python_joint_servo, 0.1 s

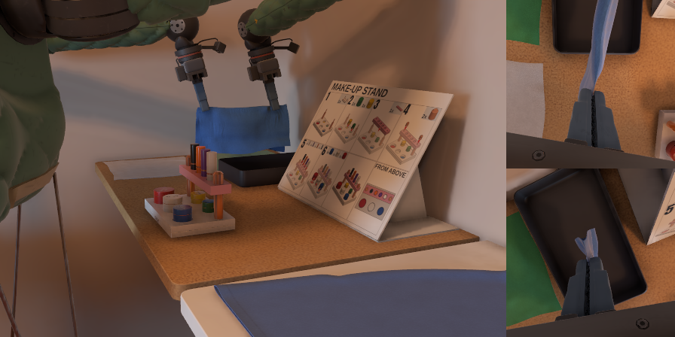R joints 110 51 -120 103 -94 81 -66, 803 -373 196, 7 -24 -97, -91 -42 4, 2. L joints 84 14 -85 98 81 -79 18, 725 -204 197, 8 -25 -97, -91 -42 4, 2. Torso joints 682. Base. Camera -648 -636 354, 95 21 -22, 22 -98 0
right.servo_j([1.921, 0.895, -2.093, 1.790, -1.638, 1.416, -1.146])
right.gripper.move(0.002)
left.servo_j([1.458, 0.249, -1.486, 1.708, 1.413, -1.381, 0.319])
left.gripper.move(0.002)
torso.move(0.682)
base.move(0.000, 0.000, 0.000)

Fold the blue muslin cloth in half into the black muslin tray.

right.servo_j([1.923, 0.889, -2.106, 1.746, -1.616, 1.453, -1.247])
right.gripper.move(0.000)
left.servo_j([1.438, 0.212, -1.464, 1.663, 1.445, -1.375, 0.356])
base.move(0.000, 0.000, 0.001)
